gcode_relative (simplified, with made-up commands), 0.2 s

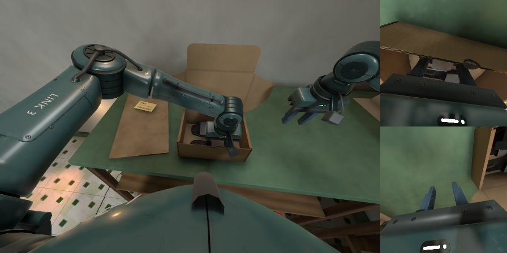R 453 -300 162, 21 0 -98, 1 100 0, 40. L 431 -73 38, 21 0 -98, 1 100 0, 66. Base. Head 5 48. Camera 108 7 485, 67 6 -74, 9 -100 0

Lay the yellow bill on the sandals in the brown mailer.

T2 G91 G1 X0.0 Y-0.1 Z10.9
